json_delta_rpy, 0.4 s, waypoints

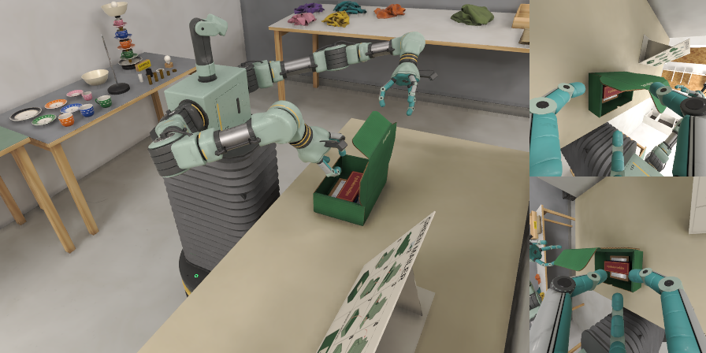R 590 -226 293, 30 62 -73, -46 -57 -68, 37, tips 0 -26 147, 23 13 146, -23 13 146. L 652 241 251, 10 -76 -64, 58 -48 66, 102, tips 0 59 147, 51 -30 146, -51 -29 146. Base. Camera 900 -1060 878, -44 69 -58, 87 49 -8

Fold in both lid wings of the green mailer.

{"right": {"position": {"x": 43.2, "y": -24.0, "z": -44.0}, "rotation": {"roll": 10.9, "pitch": 8.0, "yaw": 4.2}, "index": {"index_x": 0.8, "index_y": 0.7, "index_z": 0.2}, "middle": {"middle_x": 0.0, "middle_y": 0.4, "middle_z": 0.1}}, "left": {"position": {"x": 0.8, "y": -0.5, "z": -0.2}, "rotation": {"roll": 0.1, "pitch": 0.1, "yaw": 0.0}, "grip": 0.73, "thumb": {"thumb_x": 0.0, "thumb_y": 0.5, "thumb_z": 0.1}, "index": {"index_x": 0.9, "index_y": -0.3, "index_z": -0.3}, "middle": {"middle_x": -0.3, "middle_y": -0.3, "middle_z": 0.0}}, "base": {"forward": -0.3, "left": -0.1, "turn_left": 0.0}}
